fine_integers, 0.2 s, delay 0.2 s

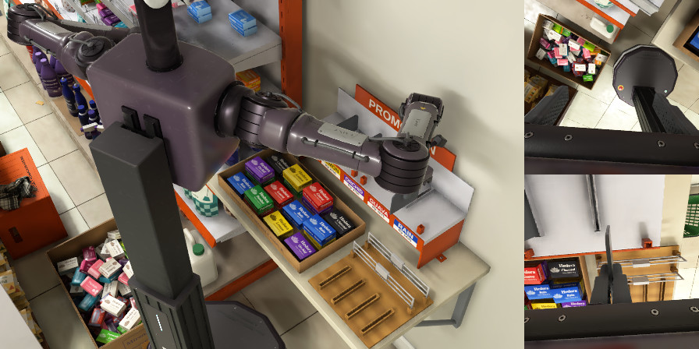R 358 -475 1056, -1 0 -100, -41 -91 0, 3. L 260 290 1058, 0 0 -100, 0 -100 0, 110. Base. Camera -718 -750 2240, 58 39 -72, 52 -86 -5
35766,-47548,105579,-30701,6631,93,317,26047,28974,105817,-31406,5,36,11000,0,0,0

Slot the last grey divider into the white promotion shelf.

41483,-47671,105485,-30732,6632,42,18,26019,29000,105814,-31407,3,50,11000,3,3,1
